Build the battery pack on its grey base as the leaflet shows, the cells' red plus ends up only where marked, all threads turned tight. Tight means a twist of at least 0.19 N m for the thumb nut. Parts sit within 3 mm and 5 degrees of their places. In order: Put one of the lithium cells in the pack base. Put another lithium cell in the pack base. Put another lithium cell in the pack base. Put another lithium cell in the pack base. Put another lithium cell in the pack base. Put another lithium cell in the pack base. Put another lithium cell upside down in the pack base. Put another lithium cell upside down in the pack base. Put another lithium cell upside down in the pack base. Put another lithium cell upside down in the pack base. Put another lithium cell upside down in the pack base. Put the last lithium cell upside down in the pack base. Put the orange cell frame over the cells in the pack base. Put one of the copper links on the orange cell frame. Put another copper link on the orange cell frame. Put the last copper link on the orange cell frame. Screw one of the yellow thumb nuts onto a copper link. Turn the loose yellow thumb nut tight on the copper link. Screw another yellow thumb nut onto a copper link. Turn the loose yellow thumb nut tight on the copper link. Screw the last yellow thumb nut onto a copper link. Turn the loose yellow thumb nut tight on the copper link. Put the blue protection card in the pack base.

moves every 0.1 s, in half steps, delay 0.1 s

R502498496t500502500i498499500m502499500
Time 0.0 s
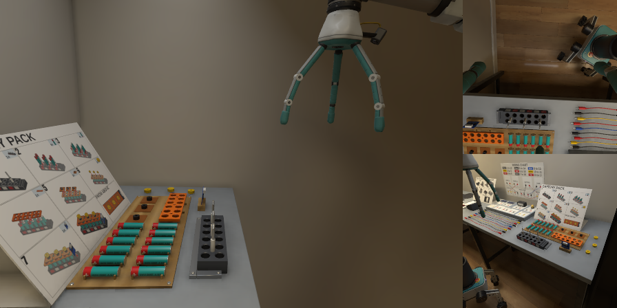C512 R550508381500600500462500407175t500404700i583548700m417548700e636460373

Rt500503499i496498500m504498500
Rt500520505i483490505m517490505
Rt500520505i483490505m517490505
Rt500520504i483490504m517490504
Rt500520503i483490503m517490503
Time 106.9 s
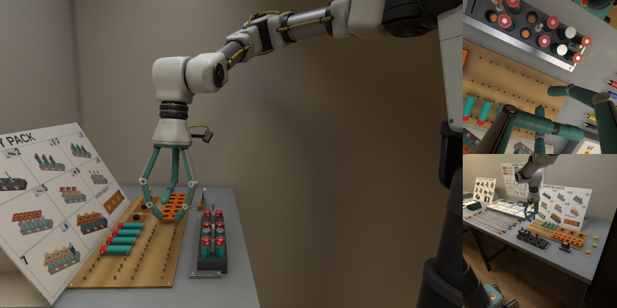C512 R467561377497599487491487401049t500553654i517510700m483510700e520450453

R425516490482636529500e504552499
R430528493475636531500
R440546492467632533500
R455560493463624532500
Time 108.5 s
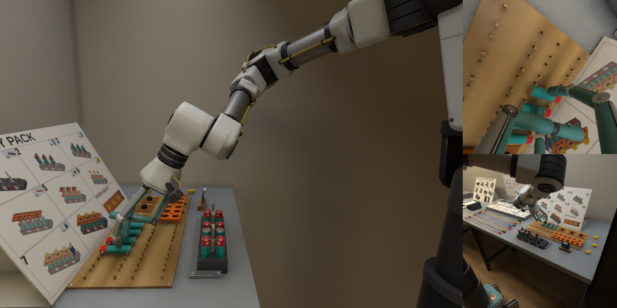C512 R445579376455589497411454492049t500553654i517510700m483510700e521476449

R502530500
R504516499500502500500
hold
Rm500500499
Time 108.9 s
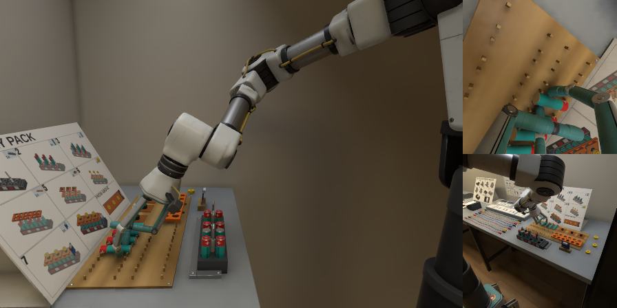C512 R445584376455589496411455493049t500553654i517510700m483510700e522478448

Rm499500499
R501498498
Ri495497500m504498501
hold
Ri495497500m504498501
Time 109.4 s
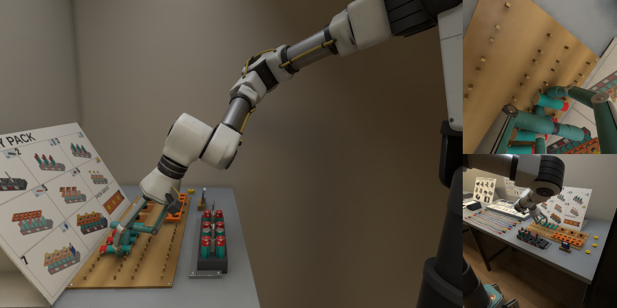C512 R445584376455589496411455493046t500553654i515508700m485509700e522479448

Ri494497500m504497501
hold
Ri495498500m505498501
Rm507498499
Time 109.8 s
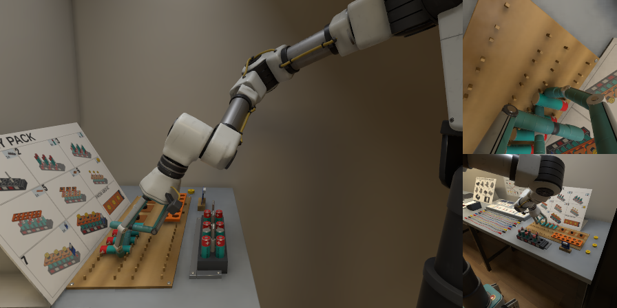C512 R445584376455589496411455493044t500553654i513507701m485507702e522479448

hold
hold
hold
R501476498
R504454499502494500500
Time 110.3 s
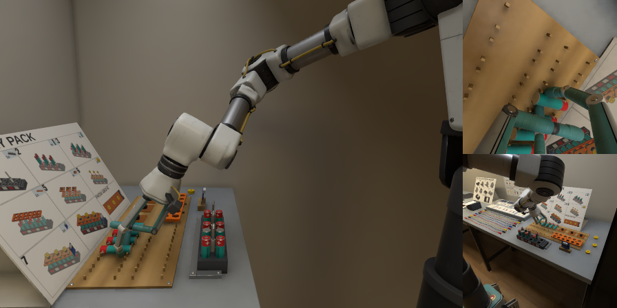C512 R445584376455589496411455493043t500553654i513507702m486507702e522479448

R509434504515470501500e501450522
R517430510529442499500e498434523
R524440515545410499500e495426520
R529450516555388497500e497424519
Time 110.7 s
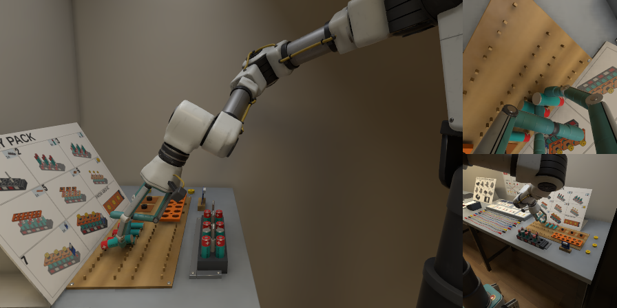C512 R446576377455589496413455480043t500553654i514506702m486507702e522473450

R531460519559374498500e498428515
R533466518561368495500e504440517
R536468520559366496500e511454518
R536472522559366496500e517470520
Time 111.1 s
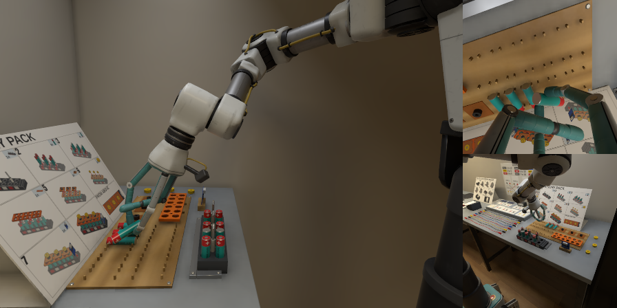C512 R450570379459591496438469428043t500553654i514506702m486507702e521462453

R537476524557364496500e525480525
R537482524555362497500e527488524
R539492525553362497500e529490526
R539500525551362498500e529496524
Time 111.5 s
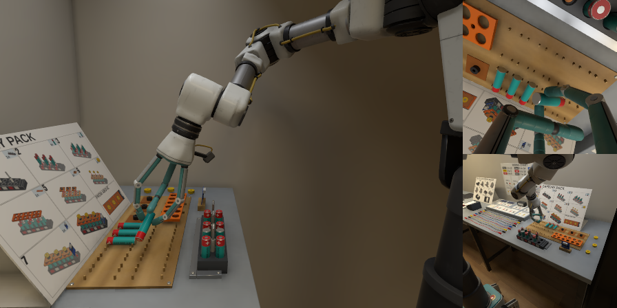C512 R457566383464593497513502401043t500553654i514506702m486507702e524458456

R537508526550362496500e523498519
R535512524549360496500e525508518
R535516524547360497500e525506518
R534518522542366496500e528510520
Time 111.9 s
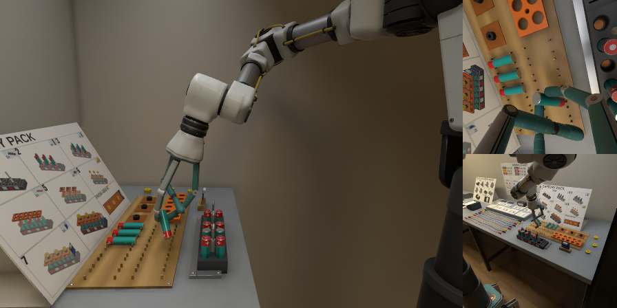C512 R463567388469595497577524440043t500553654i514506702m486507702e528457459

R537522518532396496500e523506517
R536524512520432497500
R527520508510464500500
hold
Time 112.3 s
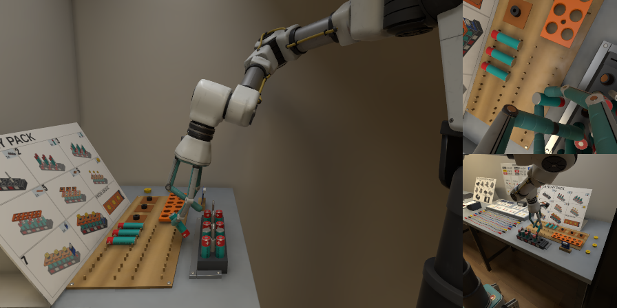C512 R468570391472596497596528497043t500553654i514506702m486507702e531459461

hold
hold
R503498497
hold
R510494498
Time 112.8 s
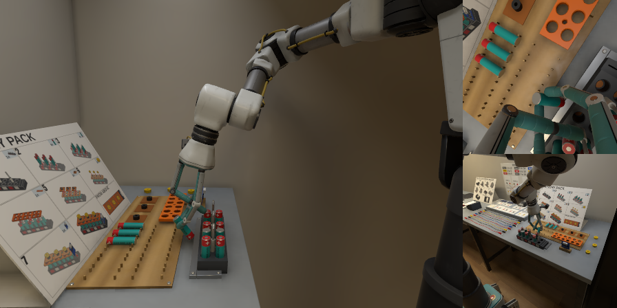C512 R470572392473596497596527508043t500553654i514506702m486507702e532459462

R520490497502500500500
R526484498504500491500
R522482499504500474500
R515482501506500457500
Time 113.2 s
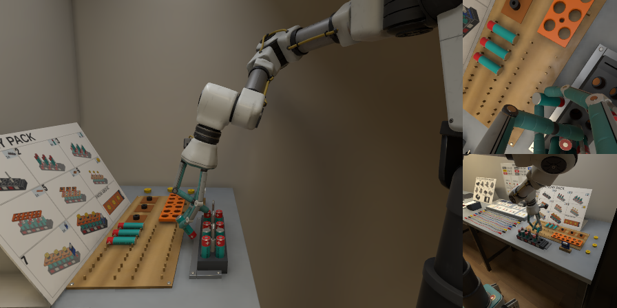C512 R472572392474596498596527508043t500553654i514506702m486507702e533459462

R508484498505500447500
R507486496506500441500
R509488496506500441500
R512490497505500439500
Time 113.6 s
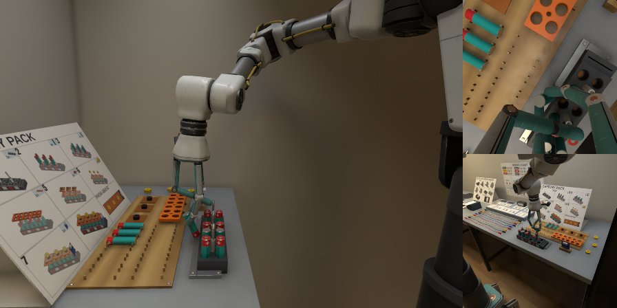C512 R475570392498600500600502508043t500553654i514506702m486507702e525454457

R511494495506500441500
R511484495504500450500
R506462492502500467500e466490461
R507442496503512487500e495472495
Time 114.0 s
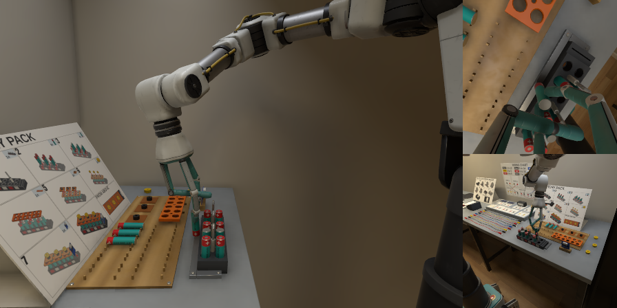C512 R478569392529596503595471508043t500553654i514506702m486507702e514453446

R512436499509532502500
R523448502515558511500
R530466505519580518500
R534482506519594520500
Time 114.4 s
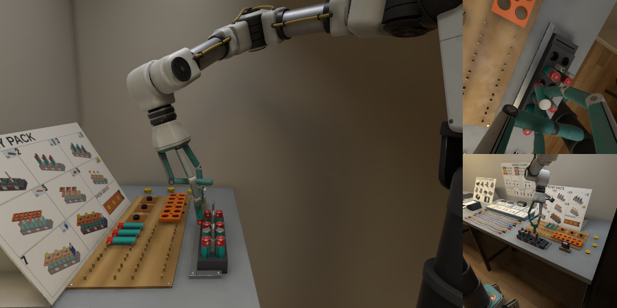C512 R480560392533594502594467494043t500553654i514506702m486507702e514448447

R537492507519602520500e560494557
R538496505515606519500e563496556
R538496503513608517500e565502556
R538496503510610516500e569506555
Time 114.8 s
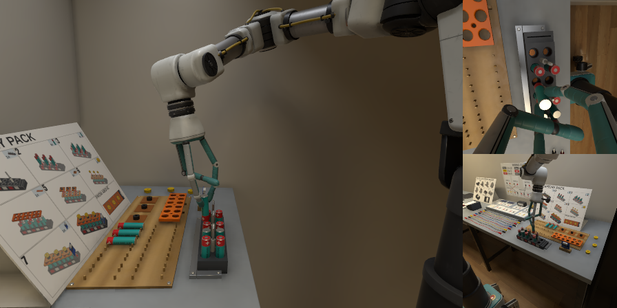C512 R484559393522597497581480444043t500553654i514506702m486507702e523447456

R538496505506610515500e573512554
R538498505503610514500e577514551
R536498505499610513500e580516550
R536500505497610511500
